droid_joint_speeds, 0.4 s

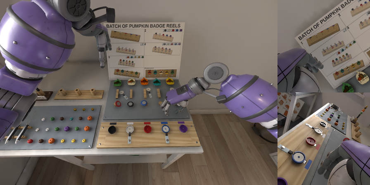R joints 66 48 -41 104 91 -80 -51, 433 -146 40, -8 2 -100, -1 100 2, 24, tips 15 27 124, 24 66 126, 7 66 125, -10 40 66. L joints 90 28 -37 109 39 -109 44, 563 125 236, -1 0 -100, -100 0 1, 96, tips 15 12 123, 21 -106 124, 4 -106 125, -13 -107 122. Torso joints 388. Base. Head 0 50. Camera 177 0 477, 64 0 -77, 0 -100 0

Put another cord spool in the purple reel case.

[0.40, -0.32, -0.02, -0.90, -0.03, -0.19, -0.56, 0.75, 0.000, 0.000, 0.000, 0.000, 0.000, 0.000, 0.000, 0.000, 0.000, 0.000, 0.000, 0.000, 0.00, 0.00, 0.00, 0.00, 0.00, 0.00, 0.00, 0.00, 0.000, 0.000, 0.000, 0.000, 0.000, 0.000, 0.000, 0.000, 0.000, 0.000, 0.000, 0.000, 0.000, 0.000, 0.000, 0.000, 0.00, 0.00]
